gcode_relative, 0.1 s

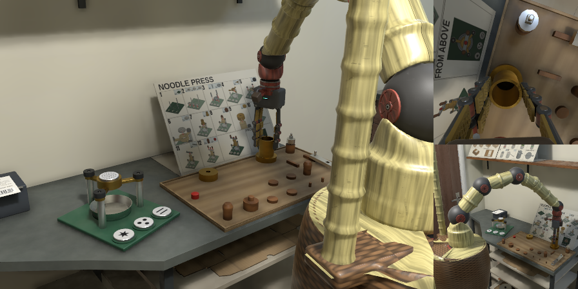R 731 -147 873, 0 0 -100, -84 -54 0, 49. Base. Camera -429 566 1372, 85 -39 -35, -41 -91 1

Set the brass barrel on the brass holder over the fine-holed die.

G91 G1 X-1.2 Y4.7 Z10.7 A0.1 B0.1 C5.0 S39.4
